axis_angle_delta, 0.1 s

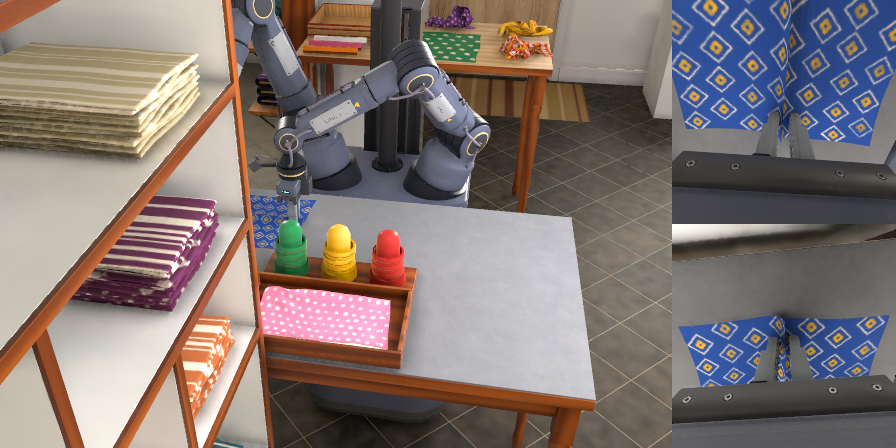R 331 -382 13, 0 1 -100, -100 0 0, 11. L 331 -175 13, 0 0 -100, -100 0 0, 11. Base. Camera 1716 233 940, -82 -18 -55, -20 98 -2

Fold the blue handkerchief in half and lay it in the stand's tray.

right position: 0.0 0.0 -0.2; rotation: 0.80 0.60 0.08 0.1; gripper: 0.5
left position: 0.0 0.1 -0.3; rotation: 0.67 0.01 -0.75 0.1; gripper: 0.5
base: 0.0 0.0 0.0
